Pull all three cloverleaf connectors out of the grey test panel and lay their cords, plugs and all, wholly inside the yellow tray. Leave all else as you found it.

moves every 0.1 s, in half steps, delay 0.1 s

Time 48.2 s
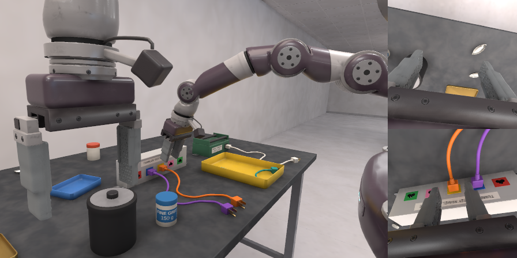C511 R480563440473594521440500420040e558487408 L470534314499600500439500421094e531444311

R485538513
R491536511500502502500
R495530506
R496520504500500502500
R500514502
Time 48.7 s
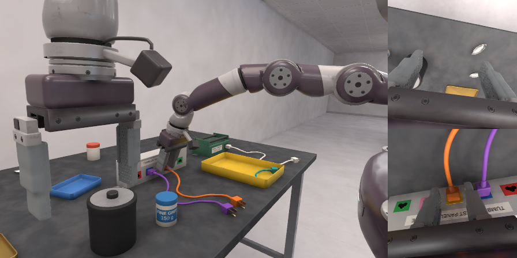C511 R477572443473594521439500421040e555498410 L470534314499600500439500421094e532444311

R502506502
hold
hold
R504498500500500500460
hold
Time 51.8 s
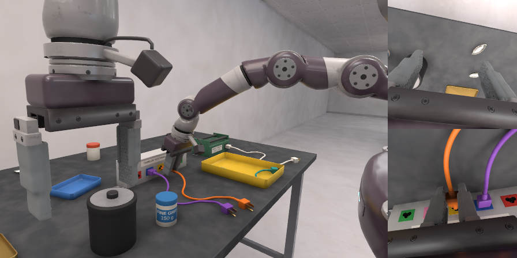C511 R481574440473594521439500420021e557492408 L470534314500600500439500421094e531444311

R504496500
hold
R504492500500500502500
R504482498
R506468498502500502500
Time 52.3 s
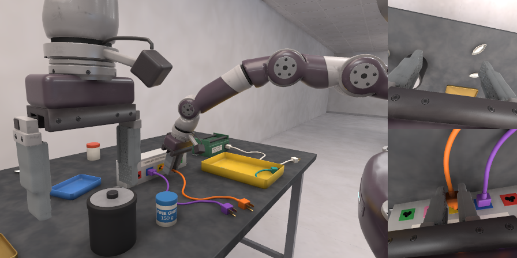C511 R481573440472594521439499420021e557492408 L470534314500600500439500421094e531444311

R508454495502500504500
R511442493504500506500
R515432491504500506500
R521420486507500507500
R527408482507500507500
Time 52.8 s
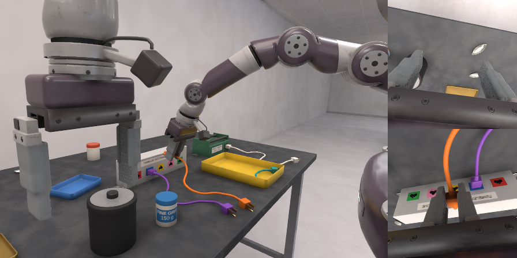C511 R483559438467591524440499420021e561479406 L470534314500600500439500421094e531444311

R530402479507500509500
R536402477509500511500
R542406472509500511500 L509498507500500502460
R547412466509502511500 L516500519502500502460
R549416466509502511500 L525500534502500504460
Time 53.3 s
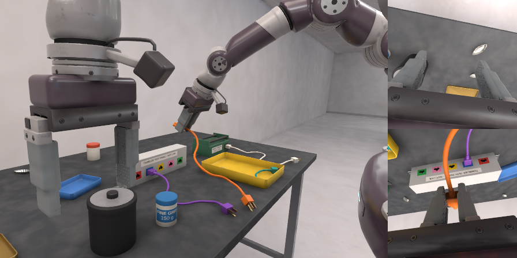C511 R493532431457584532440499420021e579454397 L471534316499600501439500421054e532444312

R547424466509500509500e564440471 L536502547504500506482e513496509
R546432470507500507500 L545502563507500509500
R542440472507500507500 L556504576507500511500
R536448475504500506500 L563506583509500509500
R530452479502500504500 L563506587509500509500
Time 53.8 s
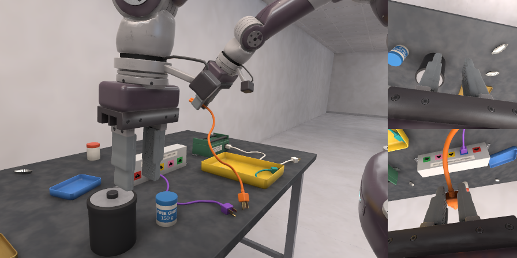C511 R504516423450578538440500420021e593443391 L482536331492600505439499421036e541440315

R523454484502500504500 L561506587509500509500
R515450491 L561506587509500511500
R512450499 L563506585511500509500
R513450509 L563504585511500509500
R518454523 L563506587511500509500
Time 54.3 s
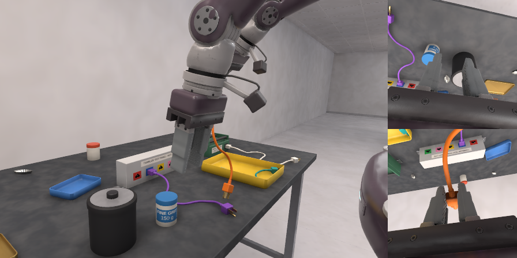C511 R508504420448576539440499420021e602438388 L498538354483598512439499421036e553437320

R525458534 L563506587511500511500
R532464546 L563506587509500509500
R539468555 L563508587509502509500
R548480566 L563512587511502509500
R555490578 L565516585511500509500
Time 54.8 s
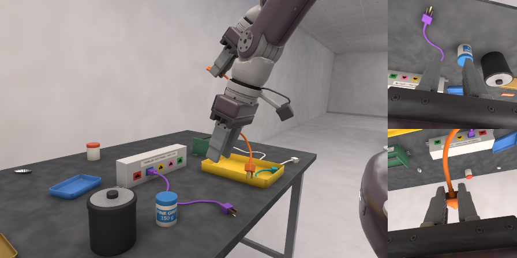C511 R516494432448577538440499420021e609435390 L514541377473594519440498420036e559438326

R559498583 L565522581511500507500
R563502585 L565526581509502507500
R563504585502502500500 L563532579509502507500
R563504587 L562536577509500509500e519536557
R559506581 L562536575509500509500
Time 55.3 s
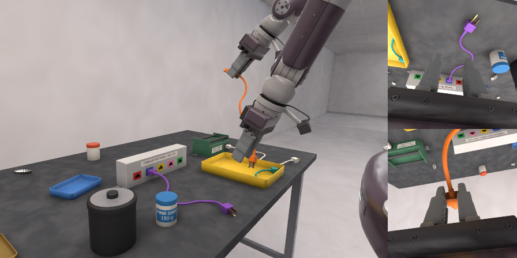C511 R532495454448576538440499420021e616434393 L531548399465590525440499420036e564444337

R554506574 L562538575509502507500
R545504563 L558534570509502507500
R538502549 L549528560507500507500
R529500538 L538522547506500505500
R522500526 L529516534
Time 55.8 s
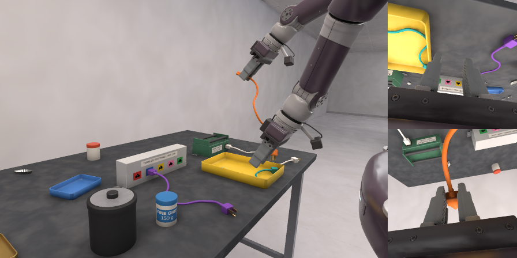C511 R544496472448576538440500420021e617435398 L546557417459586530440499420036e571456351

R513500515 L518508521504502502500
hold
hold
hold
hold
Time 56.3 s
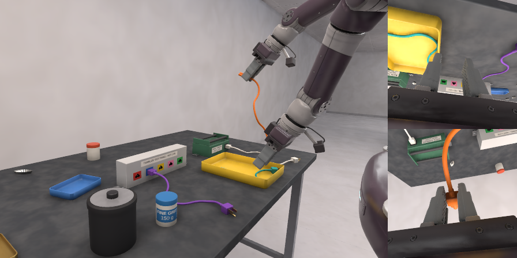C511 R547497475449576539440500420021e617435400 L549559421458585532440500420036e573459355

hold
hold
R500500494
R498500494 L500496496
hold
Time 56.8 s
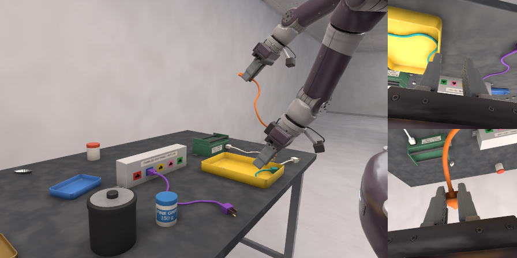C511 R546497475449576539440500420021e617435400 L549559421458585532440500420036e573459355

hold
hold
hold
hold
L502500498
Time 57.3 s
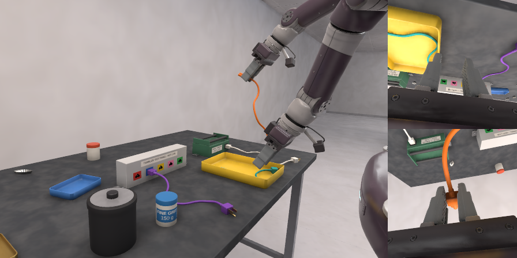C511 R546497475449576539440500420021e617435400 L549558421458585532440500420036e573459355

R502506496 L502506506
R502516496 L505514516
R500528496 L508522525
R498538496 L511530531
R494550497500502500500 L508534527
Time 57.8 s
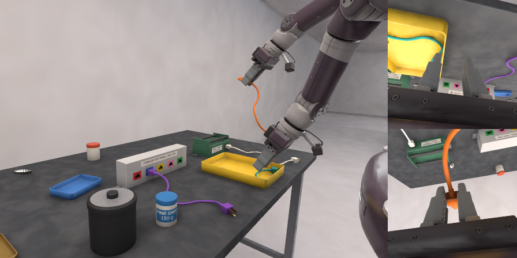C511 R546502474448576539440500420021e617436401 L550562425458585532440500420036e574462358

R488556501 L504534520500502500500
R478562506 L499534510
R469560513 L496532504
R457560518 L496526500
R452560524500502500500 L496518498502500500464
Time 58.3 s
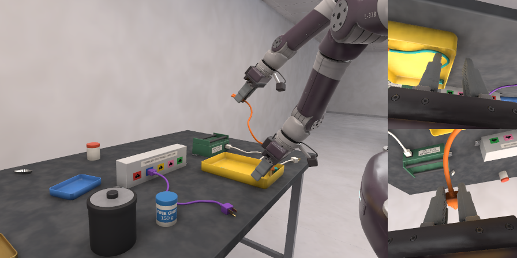C511 R540518477449577539439500421021e610440408 L551572430458585531439499421036e574470365

R452562526500504498500 L498508498
R456566524502504496500
R462570521501506492500 L502498498
R468574521499510490500
R477580516497514486500
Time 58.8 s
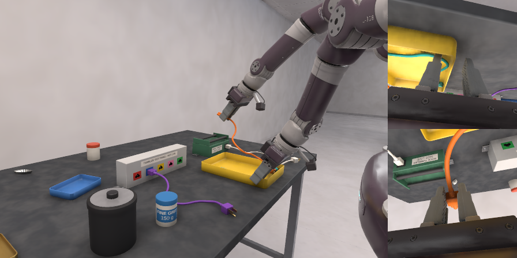C511 R529537485455580540436502423021e596451419 L550574430458585532439500421036e574473366

R489584509496516480500
R498580502498516478500
R506574496498518478500
R515562485496518480500
R524550474494516480500
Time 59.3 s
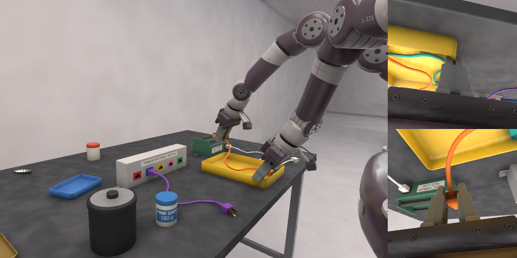C511 R527558487476587542426512434021e583465426 L550574430458585532439500421002e574473366

R528536470495514484500
R526524470495512488500
R522514472495508492500
R516504479498504496500
R509500487
